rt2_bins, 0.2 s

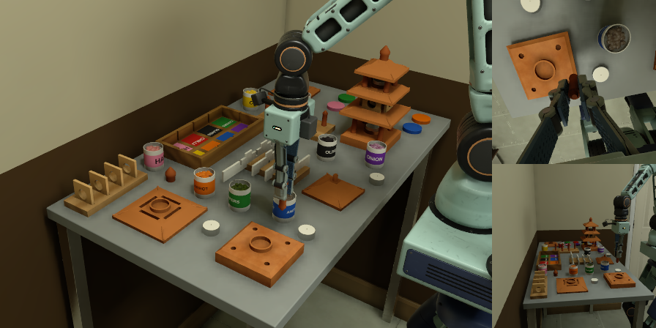R 358 139 144, 0 -1 -100, 5 -100 1, 15. Base. Camera -94 974 748, 47 -72 -51, -82 -56 4

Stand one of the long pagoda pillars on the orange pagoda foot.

0 116 163 125 128 128 128 236 128 128 128
